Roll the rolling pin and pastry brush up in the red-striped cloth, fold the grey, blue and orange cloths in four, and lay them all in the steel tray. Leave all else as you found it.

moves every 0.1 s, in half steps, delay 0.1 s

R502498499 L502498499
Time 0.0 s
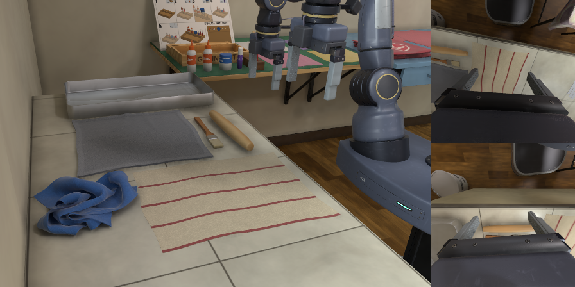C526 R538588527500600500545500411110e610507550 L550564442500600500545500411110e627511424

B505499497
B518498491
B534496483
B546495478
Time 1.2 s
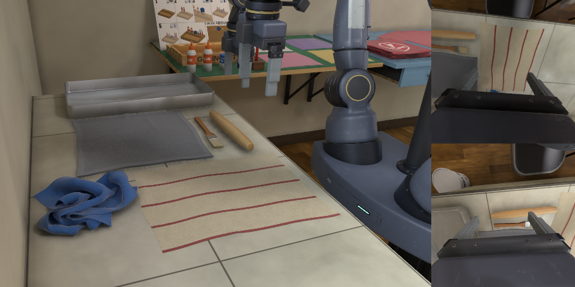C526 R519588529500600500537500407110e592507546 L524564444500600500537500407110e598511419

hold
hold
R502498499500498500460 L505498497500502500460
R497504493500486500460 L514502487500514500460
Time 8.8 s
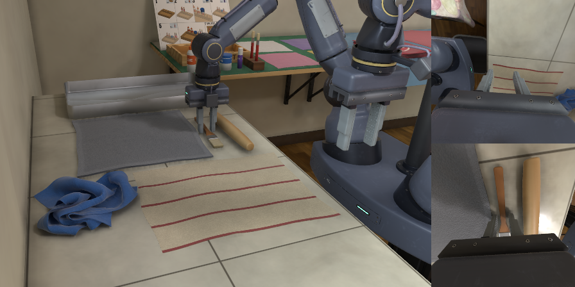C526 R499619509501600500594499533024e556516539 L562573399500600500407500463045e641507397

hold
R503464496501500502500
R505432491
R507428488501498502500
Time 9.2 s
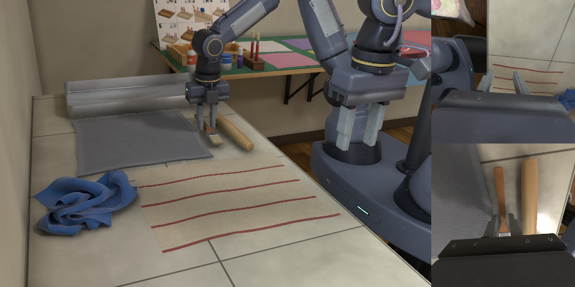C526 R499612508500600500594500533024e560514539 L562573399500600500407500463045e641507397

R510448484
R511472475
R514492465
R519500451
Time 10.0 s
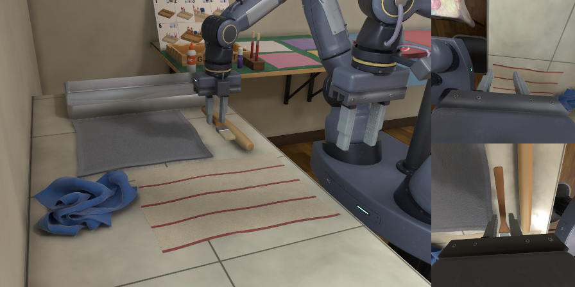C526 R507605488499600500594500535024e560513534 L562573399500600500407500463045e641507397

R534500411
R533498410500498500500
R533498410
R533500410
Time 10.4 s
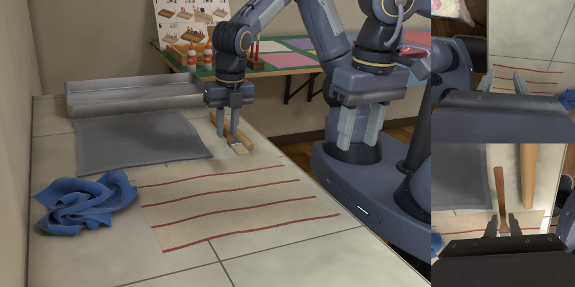C526 R514605468500600501594500535024e556514526 L562573399500600500407500463045e641507397

R532500412
R529498420
R526498428
R522498439498498501500
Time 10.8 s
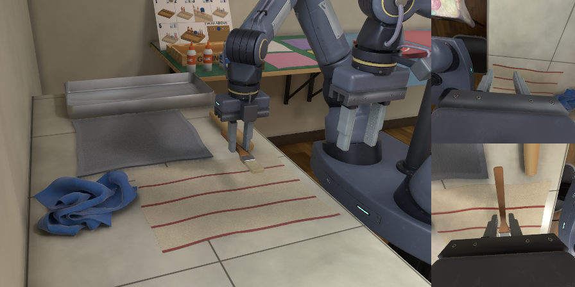C526 R520605451500600501594500535024e552516515 L562573399500600500407500463045e641507397

R519502447
R516510459
R512522468
R511536475
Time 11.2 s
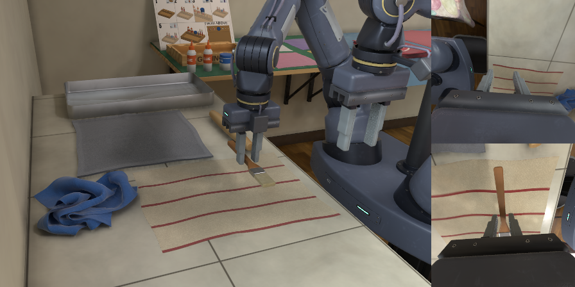C526 R523608441499600500593501536024e550518508 L562573399500600500407500463045e641507397

R509544481
R506530489
hold
hold
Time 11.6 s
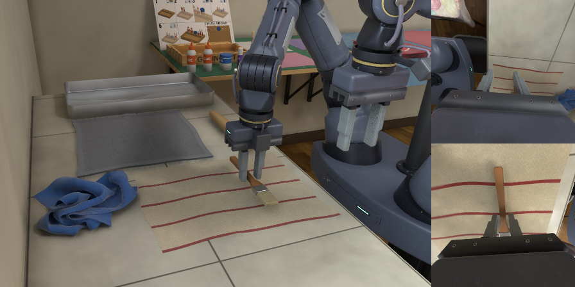C526 R524614438499600500593501536024e548520504 L562573399500600500407500463045e641507397

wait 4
R499498503
hold
hold
hold
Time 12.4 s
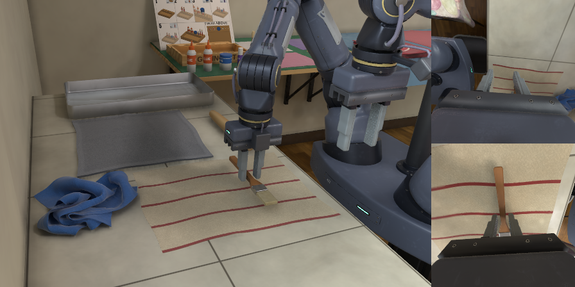C526 R524614438499600500593501536024e548520504 L562573399500600500407500463045e641507397

R503504501
R503510501502500499500
R503512501
R502512499
R503512501
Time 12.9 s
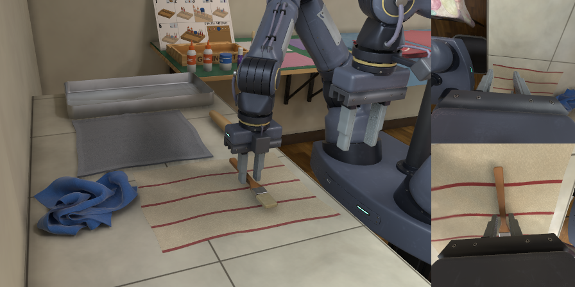C526 R524616438500600501593500536024e547521503 L562573399500600500407500463045e641507397

R503512501
hold
hold
hold
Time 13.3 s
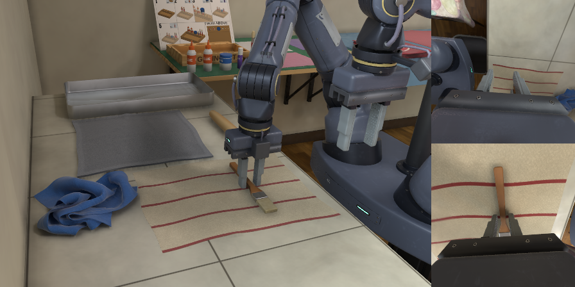C526 R524618438500600501593500536024e547521502 L562573399500600500407500463045e641507397

R501498502499500498514
hold
hold
hold
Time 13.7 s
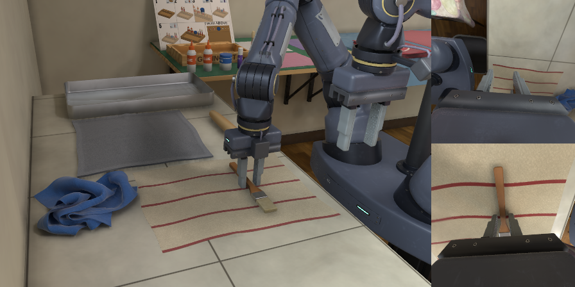C526 R524618438501600500593499536024e546521503 L562573399500600500407500463045e641507397

hold
hold
R501492502
R501480502
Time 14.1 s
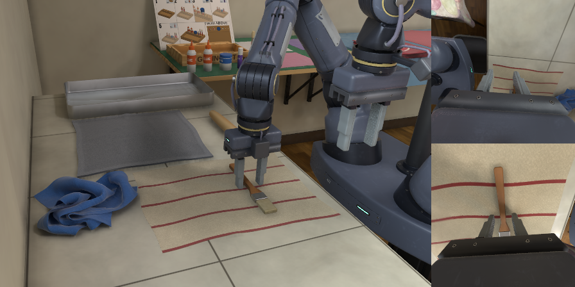C526 R524618438501600500593499536038e546521503 L562573399500600500407500463045e641507397

R501464502
R500452504
R501450506
R501456506
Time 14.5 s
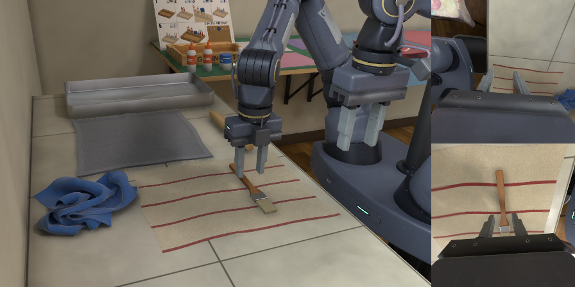C526 R524609439500600500593500536038e549518506 L562573399500600500407500463045e641507397

R500470509500500500516
R498486519
R496496535
R497498550
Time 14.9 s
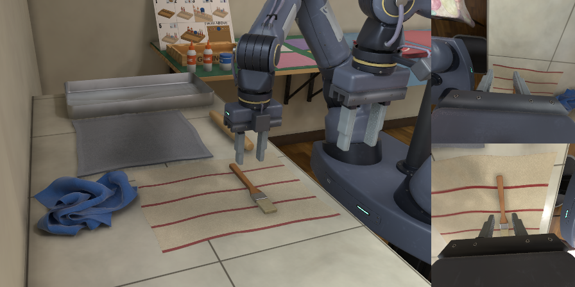C526 R523605443500600500593499536043e551517510 L562574399500600500407500463045e641507397

R496496562500498500500
R493496576
R491498586
R492498592
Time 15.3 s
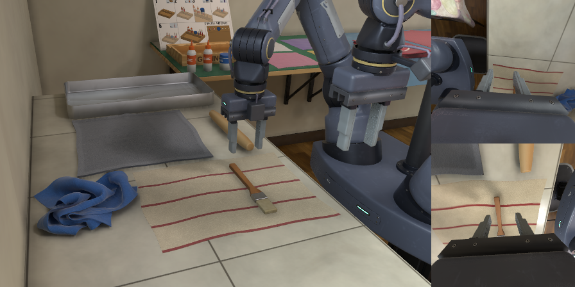C526 R521604458500600500593500537054e555513521 L562573399500600500407500463045e641507397

R492498596500498500500
R491496599
R491498599
R492498596
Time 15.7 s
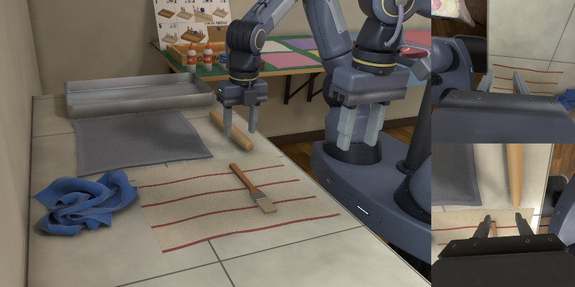C526 R519604480500600500593500538054e564511534 L562573399500600500407500463045e641507397

R493498589500498500500
R492498583
R494500571
R494500558
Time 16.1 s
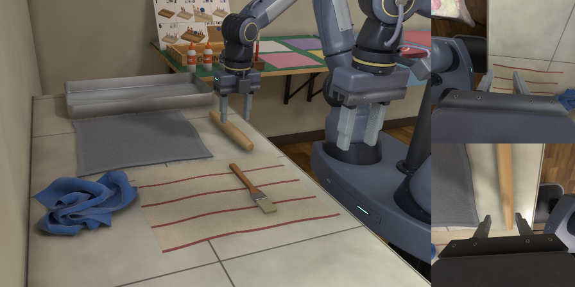C526 R517604499501600499592500539054e572509540 L562573399500600500407500463045e641507397

R493502547
R495510537
R497518528
R498526523
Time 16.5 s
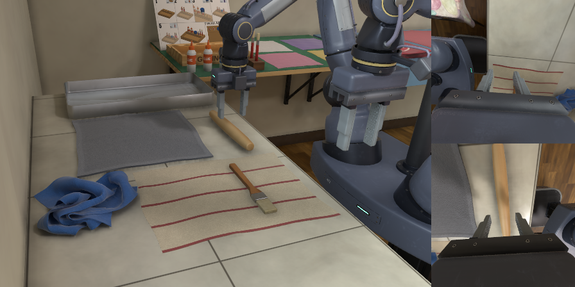C526 R516606506501600499592500539054e574509542 L562573399500600500407500463045e640507397

R500522518
R500510509
hold
hold
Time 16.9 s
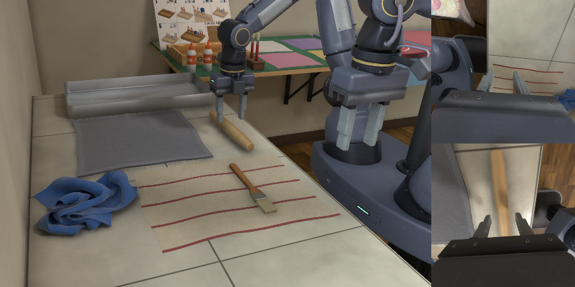C526 R515609508501600500592500539054e573510542 L562573399500600500407500463045e641507397

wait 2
R502500499
R504500498
hold
R502498499
hold
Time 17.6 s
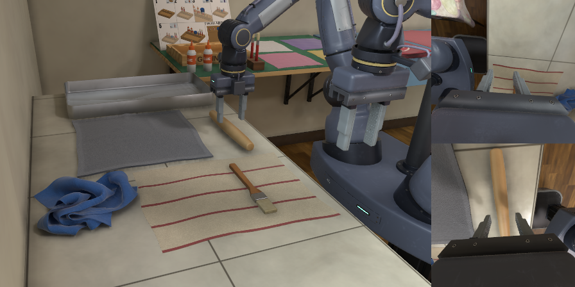C526 R516610508501600500592500539054e573510542 L562573399500600500407500463045e641507397

hold
R500508500500498500500
R501516502
R501520502
R501520502
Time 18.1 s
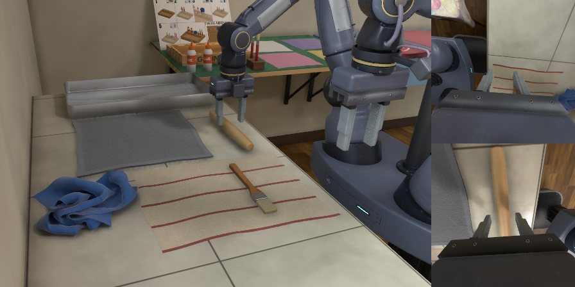C526 R515613508501600500592499540054e571510541 L562573399500600500407500463045e641507397

R501518502
R501518502
hold
R502502499501500502500
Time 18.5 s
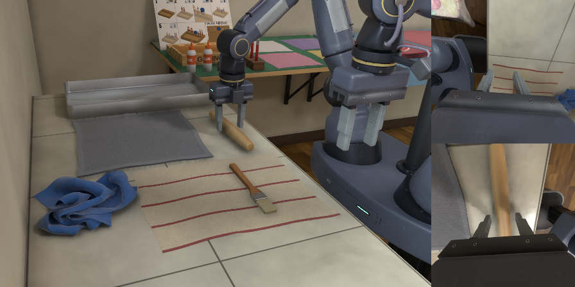C526 R515616508501600500592499540054e568511541 L562573399500600500407500463045e641507397

hold
hold
R501500502500500500493
hold
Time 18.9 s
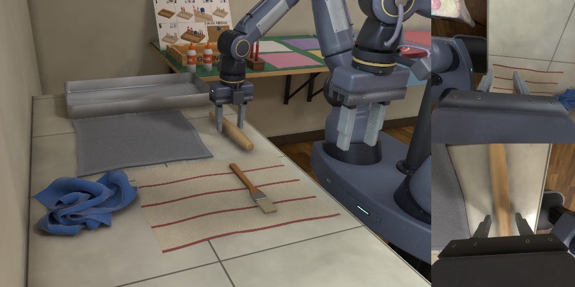C526 R515616508500600500592500540054e569511541 L562573399500600500407500463045e641507397

hold
R502498499500500500493
hold
R502498499498500501493
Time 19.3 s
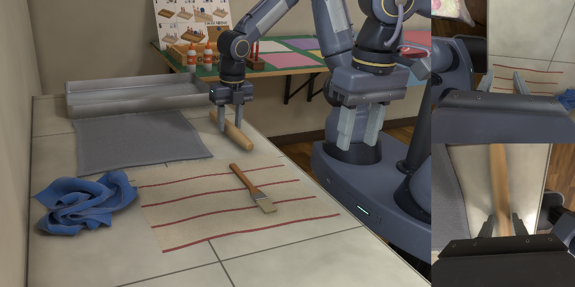C526 R515616508500600500592500540040e568511541 L562573399500600500407500463045e641507397

hold
R503498501500500500493
hold
R501498502500500500493
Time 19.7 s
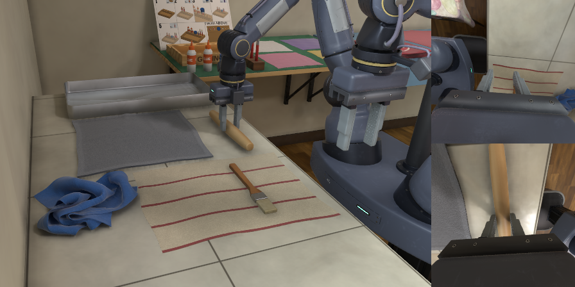C526 R515616508500600500592500540030e569511541 L562573399500600500407500463045e641507397

hold
hold
hold
R501478497
R502456495
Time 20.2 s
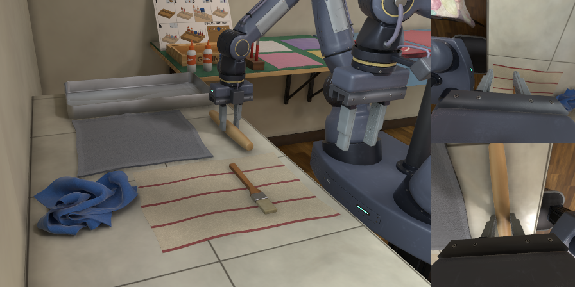C526 R515615508500600500592500540030e570510541 L562573399500600500407500463045e641507397

R502446490
R501454488
R500464487
R501476484
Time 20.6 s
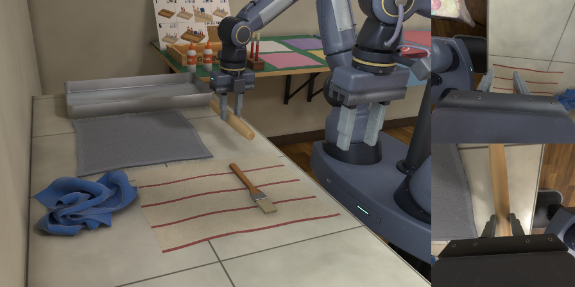C526 R515606506500600500592500540030e574509542 L562573399500600500407500463045e641507397

R500486476
R499494465
R500498452
R500500438500502500500
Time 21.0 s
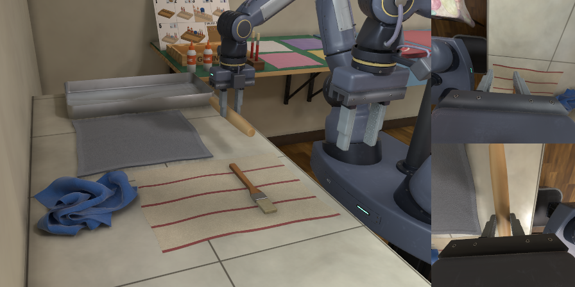C526 R515604500500600500592500540030e571510540 L562573399500600500407500463045e640507397

R501498427
R501498418
R500498410501502502500
R500500405
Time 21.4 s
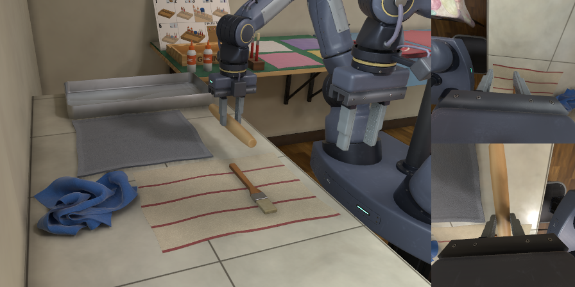C526 R514604483500600500592500538030e562512533 L562573399500600500407500463045e641507397

R502500404
R503498402498502501500
R503498408
R503498412
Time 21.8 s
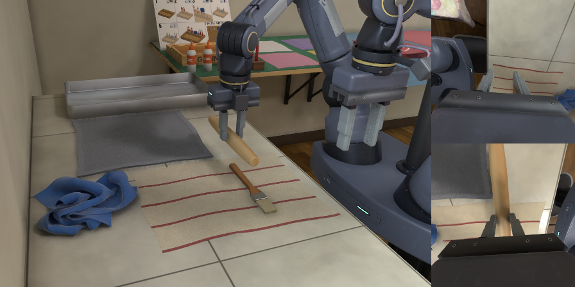C526 R514604462500600500593500537030e553515520 L562573399500600500407500463045e641507397

R503498421500502500500
R505498429
R506498442
R508500455
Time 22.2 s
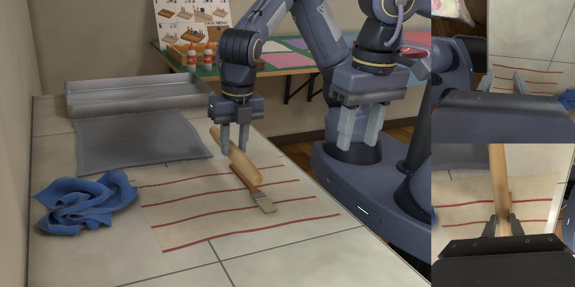C526 R515604445500600501593500536030e549518509 L562573399500600500407500463045e641507397

R507504468
R507510477
R507520481
R506528484
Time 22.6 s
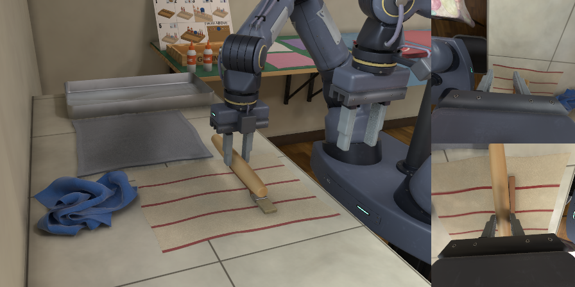C526 R517606438500600501593500536030e547520504 L562573399500600500407500463045e641507397

R507534486
R507532490
R503518496
hold
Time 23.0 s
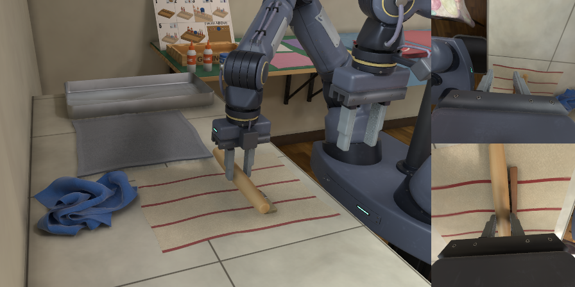C526 R518613435500600501593500536030e545522500 L562573399500600500407500463045e641507397

R501498502500502500500
hold
hold
hold
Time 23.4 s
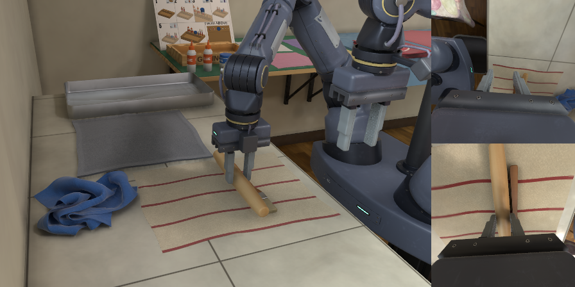C526 R517613435500600501594500535030e545523500 L562573399500600500407500463045e641507397

hold
hold
R502498504
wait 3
R501500502
R501502502
R500504500
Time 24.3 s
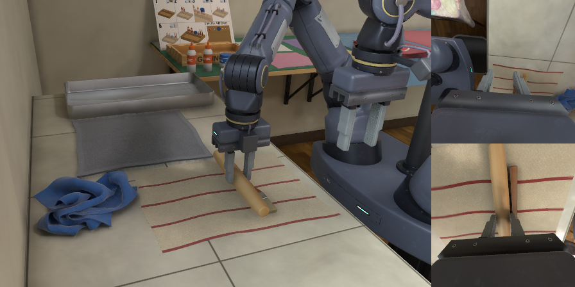C526 R517613435500600501594500535030e545523501 L562573399500600500407500463045e641507397

R500504500
R500504500498500501500
R501504502
R501504502
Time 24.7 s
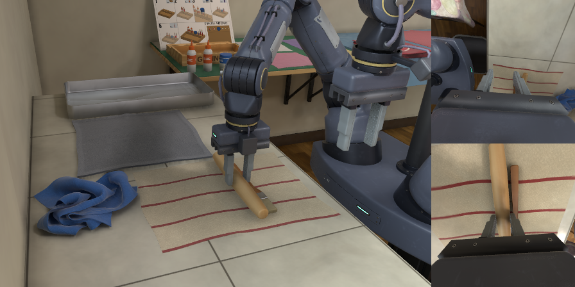C526 R517615435500600500594500535030e545523500 L562573399500600500407500463045e641507397

R501504502
R503506501
R503506501
hold
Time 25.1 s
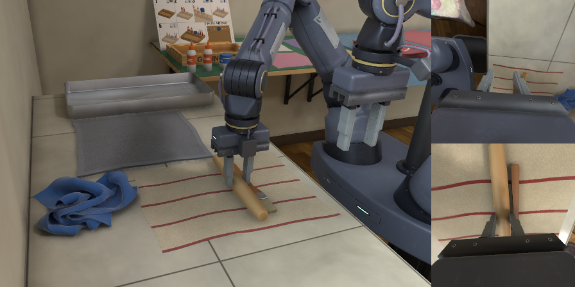C526 R517616435499600500594501535030e545523500 L562573399500600500407500463045e641507397

R501498502
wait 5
R503498501500500500510
hold
hold
hold
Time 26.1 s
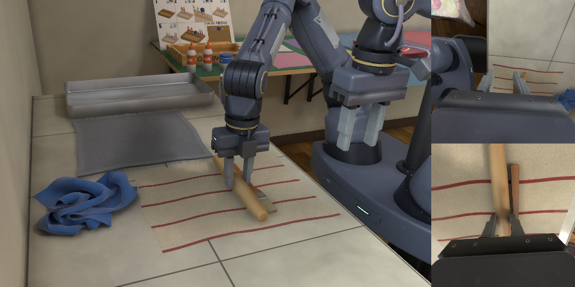C526 R517616435500600500594500535033e545523500 L562573399500600500407500463045e641507397

hold
hold
hold
R501500502
R501494502 L501502502
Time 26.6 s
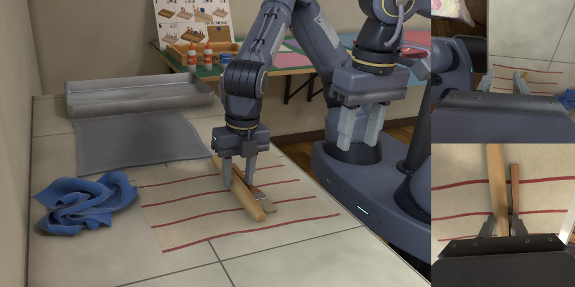C526 R517616435500600500594500535040e545523500 L562573399500600500407500463045e641507397

R501478502 L498512505
R500462500 L498524510
R500458500 L496534515
R506464508500500500494 L492544521500500500489
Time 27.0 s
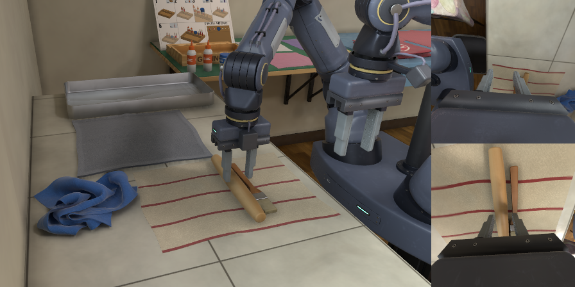C526 R517609435500600500593500535040e546522501 L561580401500600500407500463045e639507397

R518482520 L488548532
R534494539 L488554545500502500500
R550500560 L485558558
R563500574 L484562565
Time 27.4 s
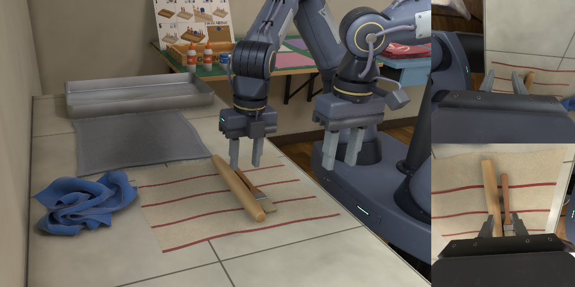C526 R524608443499600500594501535034e551517509 L558590410500600500407500463034e632507397

R569502582499500498500 L484564569500502500500
R565502578 L486562564
R556504562 L490558553
R542508542 L495552537
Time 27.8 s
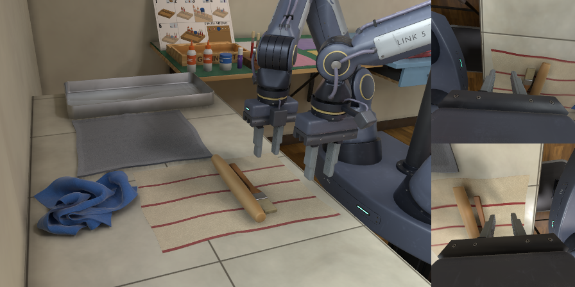C526 R537608459500600499594500535034e561511523 L555604423501600500407500464034e619508400

R527514525 L498546525
R518524514 L500544515
R510534507 L502538508
R506534504 L502530504
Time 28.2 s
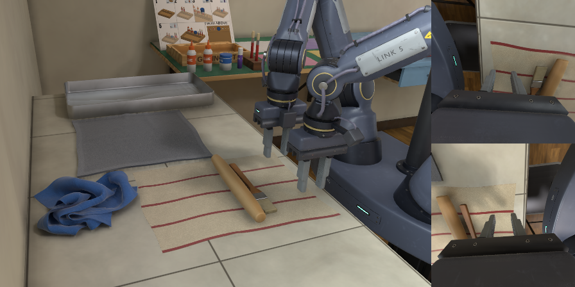C526 R541615462500600500594500535034e562510524 L555615427500600500407500464034e612509401

R504518503 L501514502
L503502501
hold
hold
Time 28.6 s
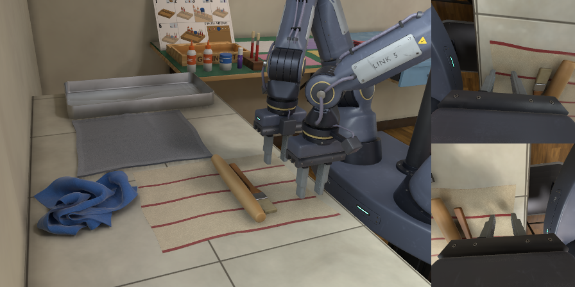C526 R542616463500600500594500535034e561511523 L555616427500600500407500464034e611509401

hold
hold
R502498499
hold
R502500499
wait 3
R500506500 L502506499
R500516500 L502516499
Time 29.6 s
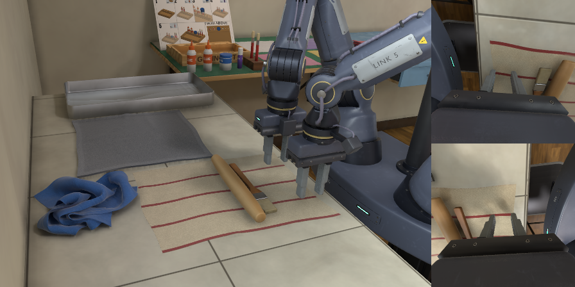C526 R541617462500600500594500535034e560511522 L555617427500600500407500464034e610509401

R503516501 L500516500
R503508501 L501508502
R503504501 L503504501
R503504501 L503504501
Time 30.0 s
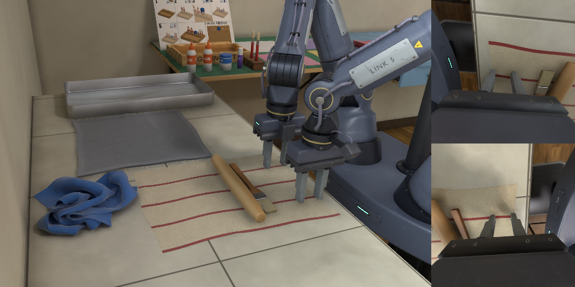C526 R542620462500600500594500535034e559512521 L555619427500600500407500464034e609510402

R501504502 L501504502
R500504500
L500504500
R501504502500500500492 L500504500500502500493
R500504500
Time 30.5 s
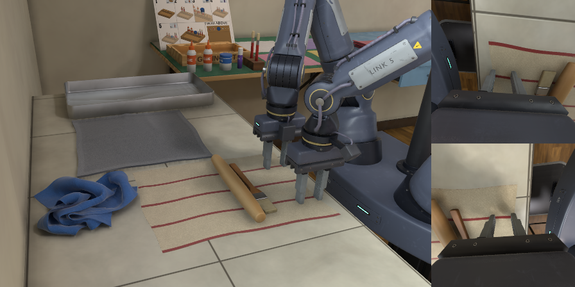C526 R542620462500600500594500535034e559512521 L555620427500600500406500465034e608510402

R497504499500500500490 L497502499500500500490
R497504499 L496502497
R497502499500500500492 L496502497500500500493
R496502500 L497502499
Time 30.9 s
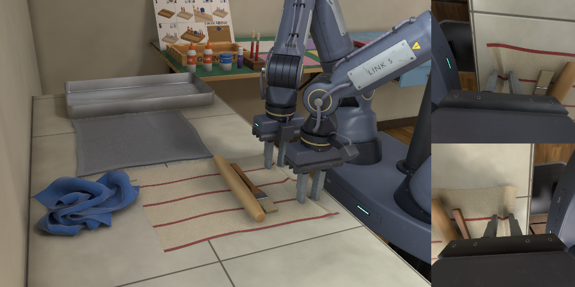C526 R541620462501600500594500535016e558512520 L554620427500600500406500465017e607510402

R496504500500500500497 L497502499498500501496
R497504499 L497504499
R497502499500500500493 L497502499500500500493
R497502499500500500493 L496502497500500500493
